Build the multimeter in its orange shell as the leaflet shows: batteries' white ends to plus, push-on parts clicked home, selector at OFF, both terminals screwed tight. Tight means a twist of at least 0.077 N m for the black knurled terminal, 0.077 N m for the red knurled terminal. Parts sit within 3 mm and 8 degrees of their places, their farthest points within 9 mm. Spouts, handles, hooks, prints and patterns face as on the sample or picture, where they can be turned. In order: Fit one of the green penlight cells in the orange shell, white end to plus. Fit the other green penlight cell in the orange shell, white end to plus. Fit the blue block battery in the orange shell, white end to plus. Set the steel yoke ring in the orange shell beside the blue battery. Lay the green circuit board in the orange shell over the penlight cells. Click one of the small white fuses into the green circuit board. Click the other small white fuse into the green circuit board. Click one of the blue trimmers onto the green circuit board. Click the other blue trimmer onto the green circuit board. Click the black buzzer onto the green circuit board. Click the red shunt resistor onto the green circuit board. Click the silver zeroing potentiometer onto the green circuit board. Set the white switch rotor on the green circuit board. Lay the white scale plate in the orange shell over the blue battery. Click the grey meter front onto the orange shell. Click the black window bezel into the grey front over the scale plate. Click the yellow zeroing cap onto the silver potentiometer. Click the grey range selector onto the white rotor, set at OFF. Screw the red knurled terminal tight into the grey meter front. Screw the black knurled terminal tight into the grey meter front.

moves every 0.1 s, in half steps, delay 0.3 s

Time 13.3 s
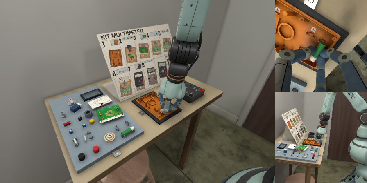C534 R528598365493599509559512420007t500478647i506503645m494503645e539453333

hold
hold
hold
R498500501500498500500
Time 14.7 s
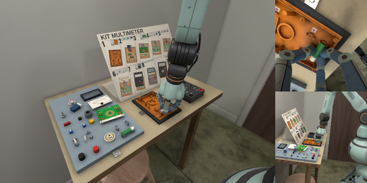C534 R528599365493599510560512421007t500478647i506502645m494502645e538454334

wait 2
R502500499t500495500i504503501m496503501
Rt500496499
hold
Rt500496499i505505502m496505502
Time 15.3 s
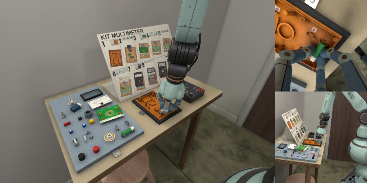C534 R528599365493599509560512421007t500478647i506502645m494502645e538453333

Rt500499500i505506503m496507503
Rt500501501i505507503m496509503
Ri505508503m496509503
Ri504509503m496509503
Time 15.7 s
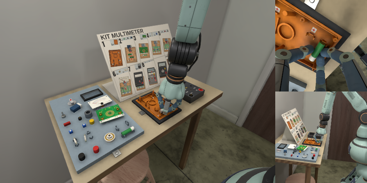C534 R528599365493599509560512421013t500473646i508503645m492503645e539453333

hold
hold
R502490495
R502480493
R504478492
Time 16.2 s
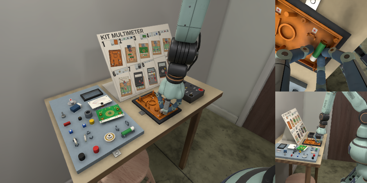C534 R528599365493599510560512421014t500474647i508505645m492505646e539453333

R499482498497500499500i500496499m500496499
R492492507489500493500
R490500514481500488500t500501500
R496502512486500490500
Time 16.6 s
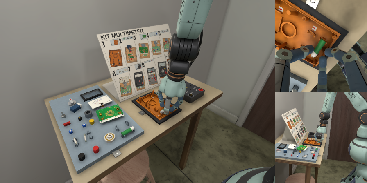C534 R528595364493599510560512421023t500474647i511512648m489512648e539451331

Rm501500500
Ri499500500
Rt500503500i498499500m502499500
Rt500505500i496498500m504498500
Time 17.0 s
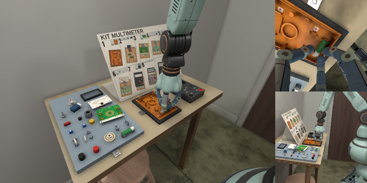C534 R527595366499600500561501420017t500475647i511506646m489506647e538452332

Rt500505500i496498500m504497500
Rt500505500i496498500m505497500
Rt500505500i496498500m504498500
Rt500505500i496498500
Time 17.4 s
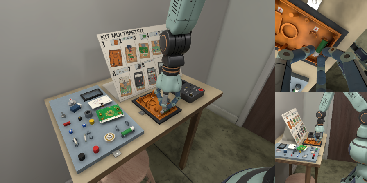C534 R527594366499600500561500420013t500478647i509505647m491505647e538452332

Rt500505500
R500504500t500505500
R500508500t500505500
R500512500t500505500
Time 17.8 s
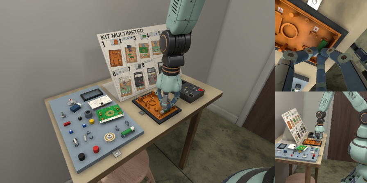C534 R527594366499600500561500420005t500484647i507503648m494503648e538452332

R500512500t500505500
R500514500t500506500
R501520502t500503498i495498497m506498497
R499524503t500505497i493496496m508496496
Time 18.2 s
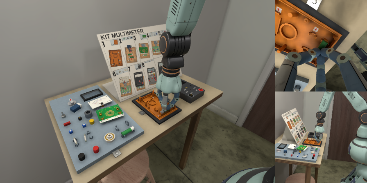C534 R527596366499600500561500420000t500490647i506503648m493503648e538453333

R498524501t500506496i489492494m512492494
R500524500
Rt500507497i488489492m512489492
R501510497t500508497i487488491m513488491
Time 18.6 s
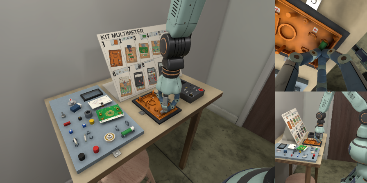C534 R527597366499600500561501420002t500492647i506507648m494507648e537454334

R501498497t500509496i486487490m514487490
R502486499i485487489m515487489
R500474500t500512495i484487489m516487489
R500478500t500508496i487492491m513492491
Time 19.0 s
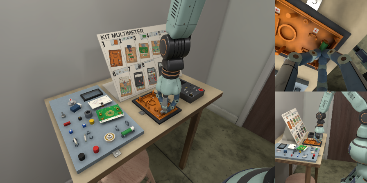C534 R527597366499600501560501420002t500492646i506508649m494507649e537454334

R500490500t500509496i486492491m514492491
Rt500510495i485491490m515492490
Rt500511494i484491489m517491489
Ri483490488m517491488
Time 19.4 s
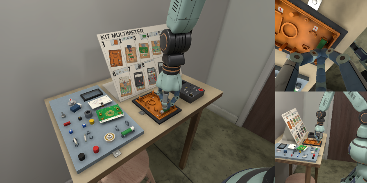C534 R527593366499600500561501420000t500493646i505503648m494503648e538451331

R497494497500486500500t500507495i488493491m513493491
R488488491500464500500t500496498i501500496m500501496
R480486486500444500500t500485500i514507499m487508499
R474488480500432500500t500483501i516509500m484509500
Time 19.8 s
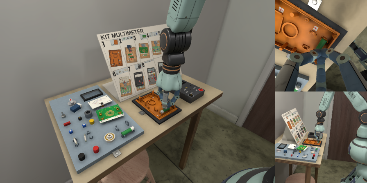C534 R527593366499600500561500420000t500493646i505503648m494503648e538451331

R470492477500428500500m486508501
R468496475500426500500
R468498475500424500500t500499500
R466498476500424500500i500501500m499501500
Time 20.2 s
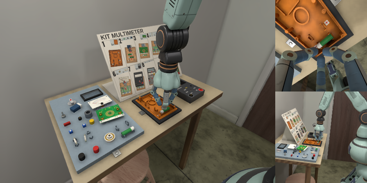C534 R523590363499600500586500448018t500481646i514507646m486508646e537449328

R468498475500426500500
R469498477501426502500
R469498477501426502500
R467498478500426500500
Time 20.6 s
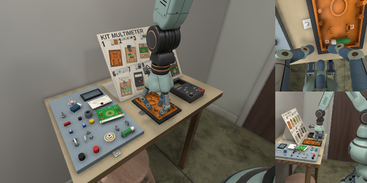C534 R516590358500600500600500503033t500475646i522512647m478512647e533448325

R466498476500424500500
R468500475500426500500
R468500475500426500500
R469498477500426500500
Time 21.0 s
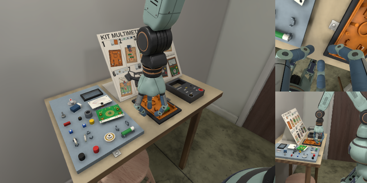C534 R510589353500600500587500550033t500475646i521512647m478512647e529448322

R467498478500424500500
R468498475500426500500
R468500475498424501500
R468502475498424501500
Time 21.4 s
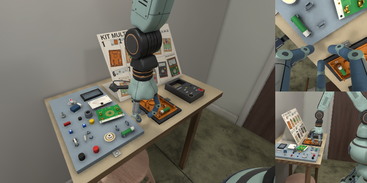C534 R502589348500600500539500592033t500475646i521512647m478512647e526447319

R466504476501424502500
R469506477501428502500
R477510483500440500500
R486512490500458500500
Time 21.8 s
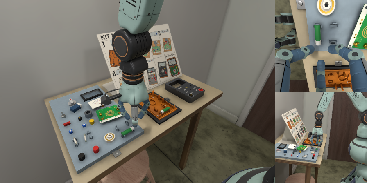C534 R495589342500600500484500599033t500475646i521512647m478512647e522448316

R494510496500478500500
hold
hold
R499508498
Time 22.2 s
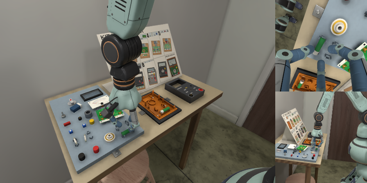C534 R489591339500600500443500582033t500475646i521512647m478512647e518449315

R499516498
R500520500
R500518500
R500512500
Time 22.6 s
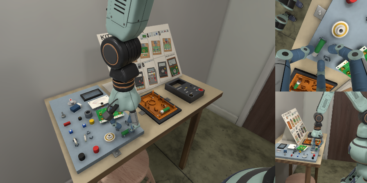C534 R489592338499600500440500580033t500475646i521512647m478512647e518450316

R500506500
hold
R500502500
hold
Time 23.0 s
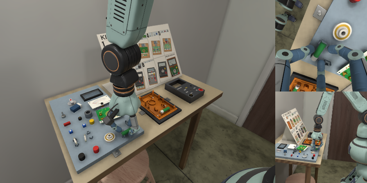C534 R489595338500600500440500580033t500475646i521512647m478512647e516452317

R500500500
Rt500505500i496497500m504498500
hold
Rt500505500i495497500m504498500
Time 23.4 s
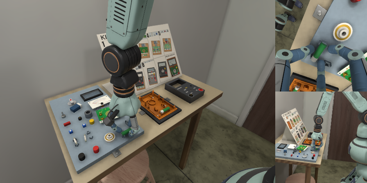C534 R489596338500600500440500580033t500475646i521512647m478512647e515453318

Rt500505500i495497500m505497500
Rt500499500i495497500
Rt500499500i495497500m505497500
Ri494496499m505497499
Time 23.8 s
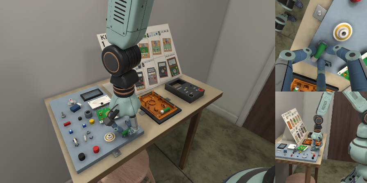C534 R489596338500600500440500580025t500480647i518510647m482511647e515453318

Ri494496499m506497499
Ri494496499m505497499
Ri499499500m505497500
Ri500500499m504497500
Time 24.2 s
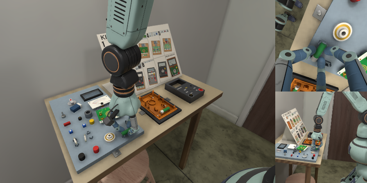C534 R489596338499600500440500580018t500479647i512507647m486508647e515453318

Rm504497500
Rm505496499
Rt500502499i498499499m502498498
Rt500506498i493496497m507495496
Rt500510496i488493494m511493492
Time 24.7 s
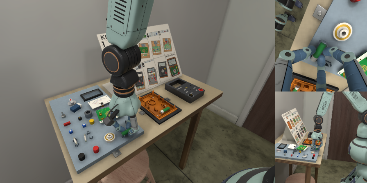C534 R489596338500600500440500580014t500479647i511507647m491506648e515453318

Rt500512495i486492492m514491491
hold
hold
R500488500
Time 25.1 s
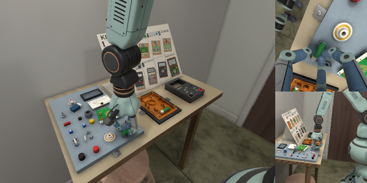C534 R489596338500600500440500580009t500480647i507505645m493505646e515453318

R504476505
R524474525
R543480550
R559494570
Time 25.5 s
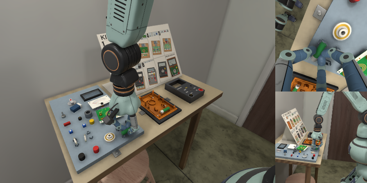C534 R489594338500600500440500580008t500480646i507505645m494505646e516452317

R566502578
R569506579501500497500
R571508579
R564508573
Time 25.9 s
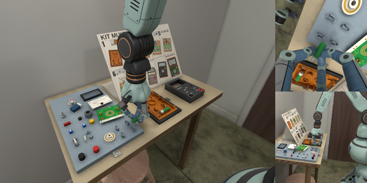C534 R499591350499600500440500580008t500480646i507505645m494505646e523450320

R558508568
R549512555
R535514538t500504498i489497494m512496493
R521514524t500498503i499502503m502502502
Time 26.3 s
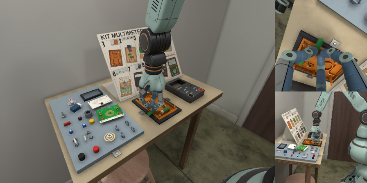C534 R514593366500600500440500580000t500487644i506501644m495501645e531453329

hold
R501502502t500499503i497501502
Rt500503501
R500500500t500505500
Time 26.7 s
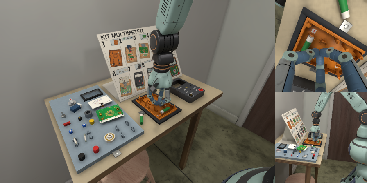C534 R521596374500600500440500580002t500487645i507502646m494501646e535456335

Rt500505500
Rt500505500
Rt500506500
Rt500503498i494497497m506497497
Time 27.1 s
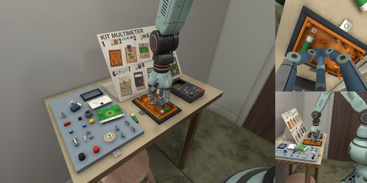C534 R520596374500600500440500580001t500489647i507503648m494503648e535456335

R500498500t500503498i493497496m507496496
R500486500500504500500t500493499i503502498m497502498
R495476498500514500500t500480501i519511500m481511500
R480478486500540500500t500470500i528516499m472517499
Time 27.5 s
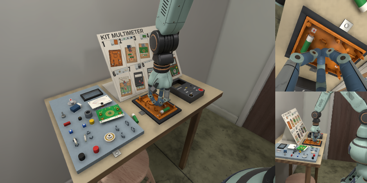C534 R521596374500600500440500580000t500492647i506504648m494504648e535456335

R466486476498564501500t500475500i525515500
R459492474498574501500t500486499
R458498472500574500500
R458502471500576500500
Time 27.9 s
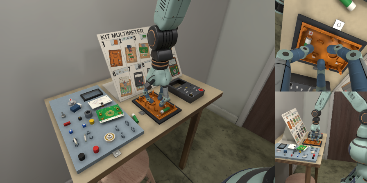C534 R518591372500600500458500591043t500468648i524514647m475514648e534454332

R458502472499576503500
R458502472499574503500
R456502473500576500500
R456504473500574500500
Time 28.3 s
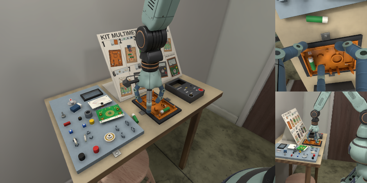C534 R509591366500600500513500599064t500460647i535520647m466520647e530453329

R458506472498574501500
R460510472498574501500
R464512477498568501500
R476514485501550502500
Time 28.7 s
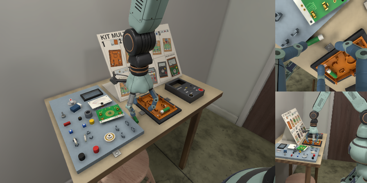C534 R500592361500600500558500581064t500460647i535520647m465520647e525453326

R488512491501528502500
R496508495500514500500
hold
hold
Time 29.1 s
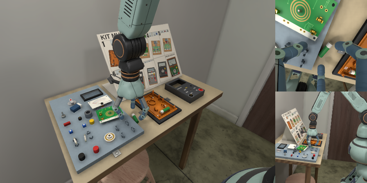C534 R493594356499600500590501543064t500460647i535520647m465520647e520455325

R501500502t500502500
Rt500517501
Rt500520500
Rt500529491
Rt500533480
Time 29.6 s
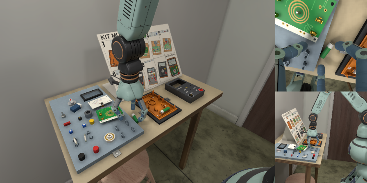C534 R492595355499600500592501540064t500460647i535520647m465520647e519455325

Rt500531479
Rt500524481
Rt500518484
Rt500516484
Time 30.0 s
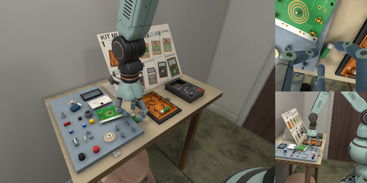C534 R492595356499600500592501540043t500492639i535520647m465520647e519455325

Rt500512482
Rt500507486
hold
Rt500500494
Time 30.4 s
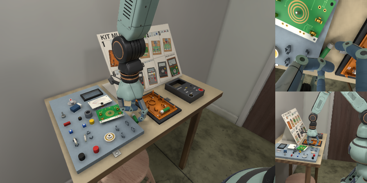C534 R492595356499600500592501540052t500521616i535520647m465520647e519455325

hold
R497504499500498500500
R497508499500496500500t500500499
R500510500
